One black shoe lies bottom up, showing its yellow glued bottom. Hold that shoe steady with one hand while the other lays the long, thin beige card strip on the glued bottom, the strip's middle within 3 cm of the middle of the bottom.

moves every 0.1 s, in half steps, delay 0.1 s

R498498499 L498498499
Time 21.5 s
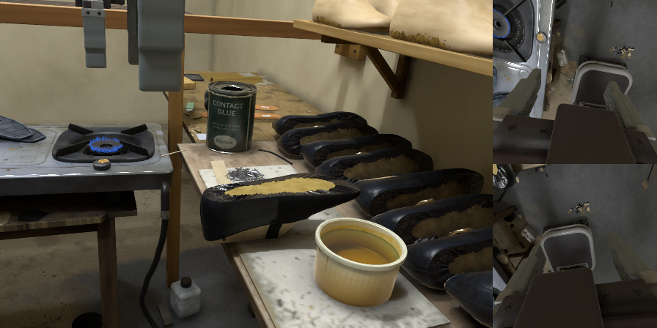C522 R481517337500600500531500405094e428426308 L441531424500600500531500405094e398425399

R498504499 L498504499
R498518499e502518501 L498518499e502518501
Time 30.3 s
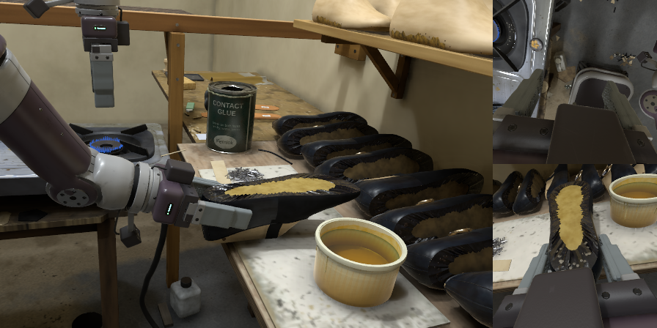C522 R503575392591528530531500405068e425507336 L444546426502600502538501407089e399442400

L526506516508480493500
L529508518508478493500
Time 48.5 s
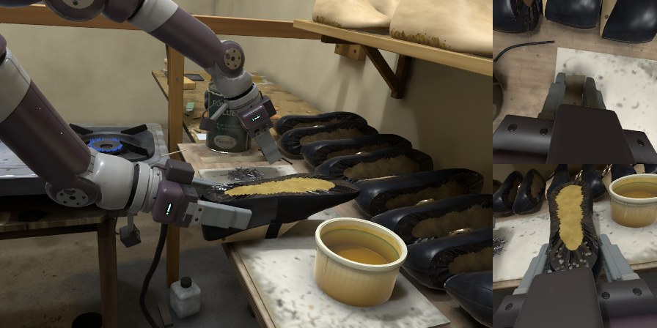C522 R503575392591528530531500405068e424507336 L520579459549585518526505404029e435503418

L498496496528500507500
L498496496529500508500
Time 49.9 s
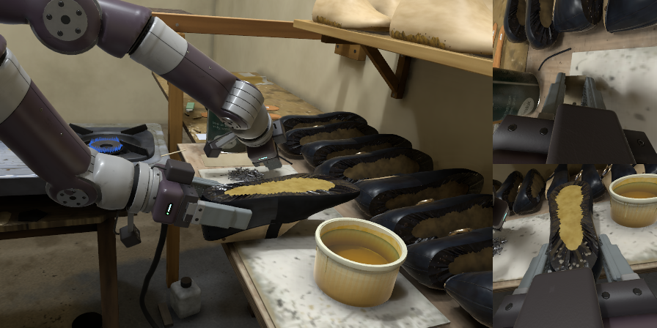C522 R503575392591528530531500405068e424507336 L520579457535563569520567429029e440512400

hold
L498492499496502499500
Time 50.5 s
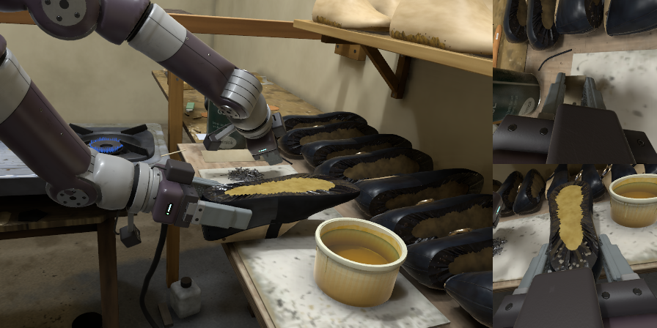C522 R503575392591528530531500405068e424507336 L520576457536567565521562424029e440507401

L500464487481500495500
L501460480479500494500
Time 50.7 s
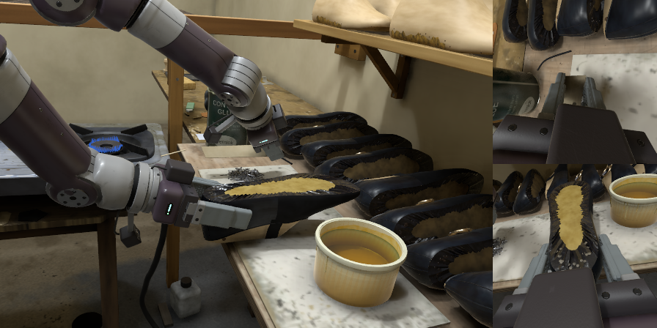C522 R503575392591528530531500405068e424507336 L521573456538570561522557421029e439503402

L504458473477500494500
L507456465475500493500
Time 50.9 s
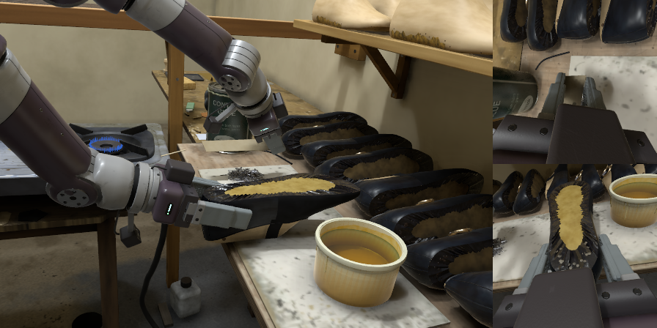C522 R503575392591527530531500405068e425507336 L521569453539574555524550417029e439497403

L511454458475500493500
L510456449475498493500
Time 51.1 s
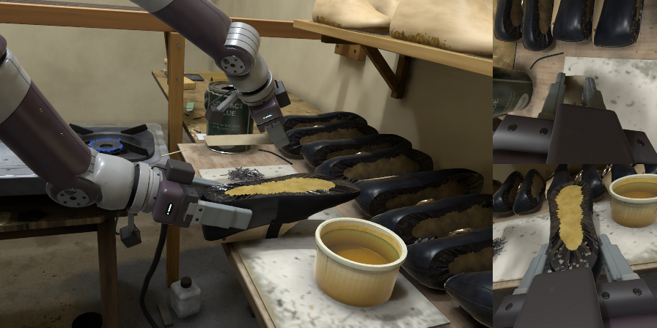C522 R503575392591527530531500405068e425507336 L522564450542577548525541413029e438492403

L512460443475498493500
L514464437478500493500
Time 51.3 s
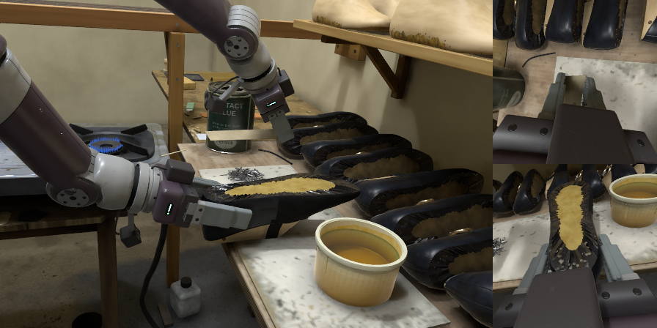C522 R503575392591527530531500405068e425507336 L523560444543580542527533409029e437487402

L516468436479500494500
L518472433481500495500
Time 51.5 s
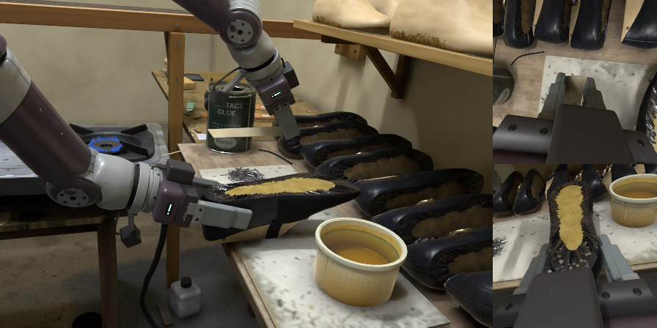C522 R503575392591527530531500405068e425507336 L525556438546582536528525407029e437484400

L518480430482500493500
L518484430485500493500
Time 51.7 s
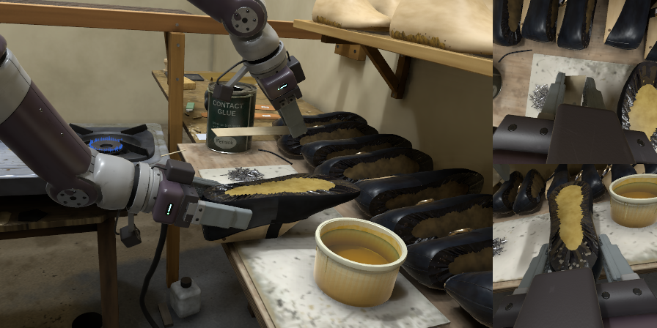C522 R503575392591528530531500405068e425507336 L527554431547583530528518406029e437481398

L518488433485500496500
L517494434487500497500
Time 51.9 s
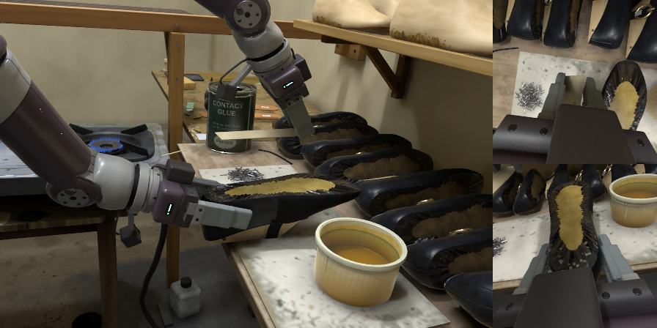C522 R503575392591528530531500405068e425507336 L529552422549584525529511405029e437480395

L515498433488500496500
L514502437491498495500
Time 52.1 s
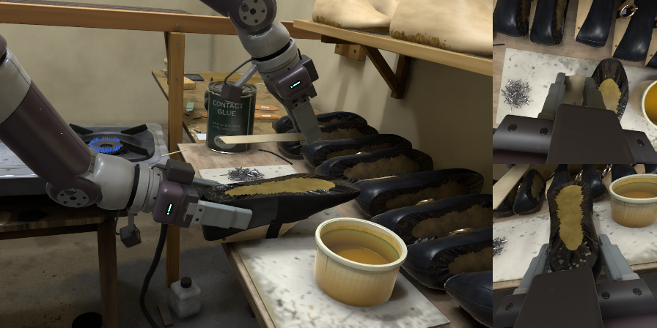C522 R503575392591528530531500405068e425507336 L531553417549584522530508405029e438480393

L512508443493498497500
L510516452493500497500
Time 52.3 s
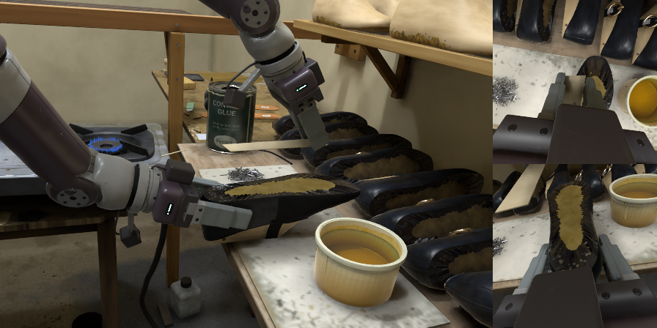C522 R503575392591528530531500405068e425507336 L532553410551584520531504405029e438481391

L508522458
L505526468497500498500
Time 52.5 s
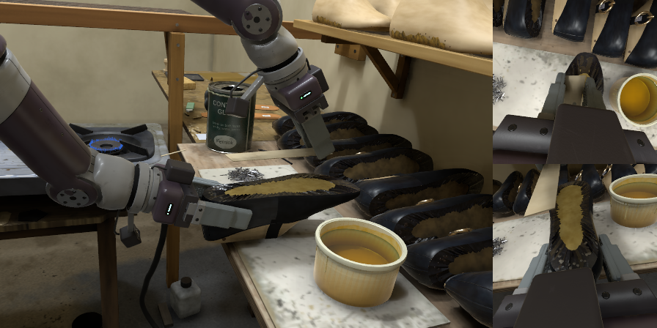C522 R503575392591528530531500405068e425507336 L533555406551584518531502405029e439482389

L505528478497500498500
L502526488
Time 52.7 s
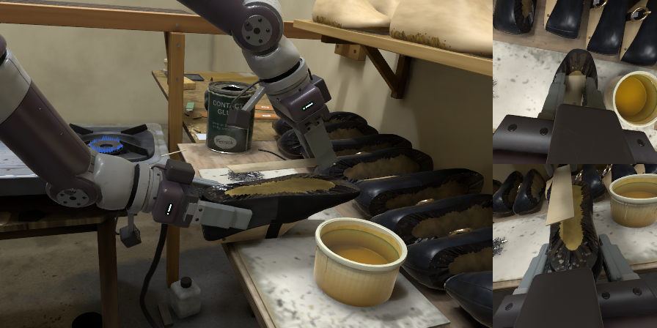C522 R503575392591528530531500405068e424507336 L534558403552584517531501405029e440484387

L499522494
hold
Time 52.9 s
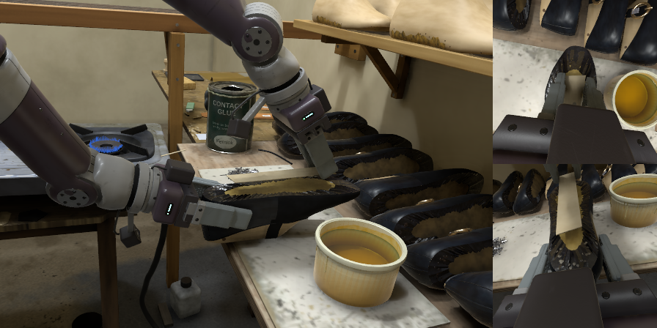C522 R503575392591528530531500405068e424507336 L535561402552584517531500405029e440486387

L498502499
hold
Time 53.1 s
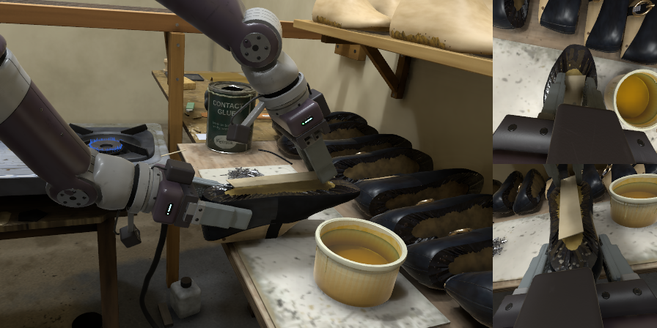C522 R503575392591528530531500405068e424507336 L534562402552584517531500405029e440487387

hold
L499500502
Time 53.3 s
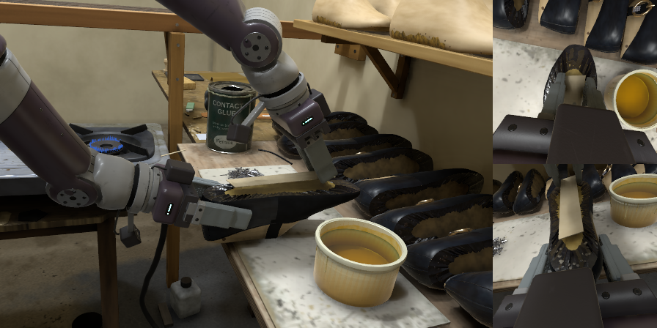C522 R503575392591528530531500405068e424507336 L535562402552584517531500405029e440487387

L500502503
L502504504
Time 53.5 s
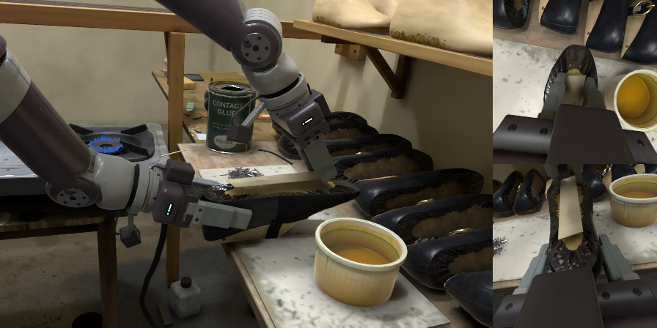C522 R503575392591528530531500405068e424507336 L535563402552584517531500405029e441487387

L500504503
L500502500
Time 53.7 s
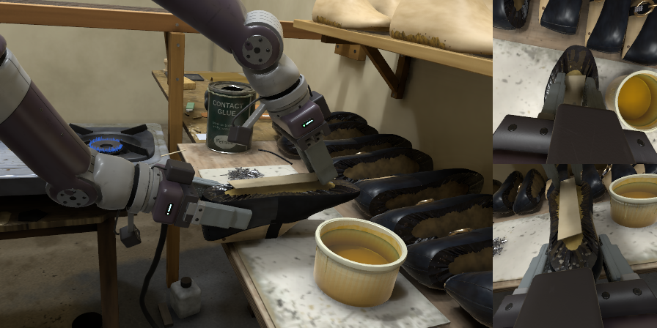C522 R503575392591528530531500405068e424507336 L535563402552584517530500405029e441488387

L498502499
L498502499
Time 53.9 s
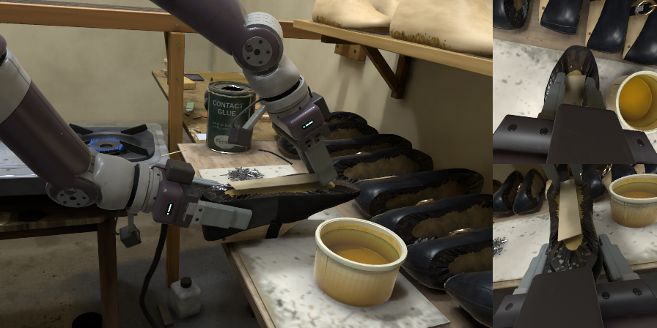C522 R503575392591528530531500405068e424507336 L535564402552584517531500405029e441488387

hold
L498500499
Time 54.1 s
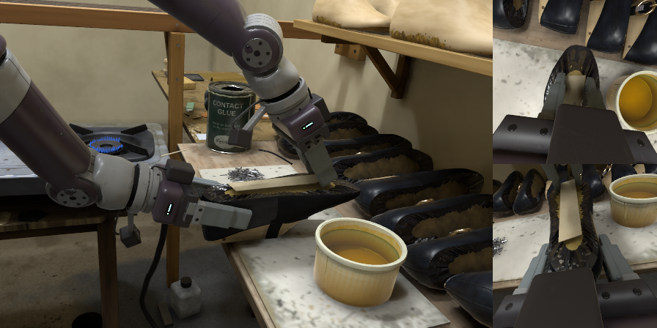C522 R503575392591528530531500405068e424507336 L535564402552584517531500405029e441489387

L498500499
hold
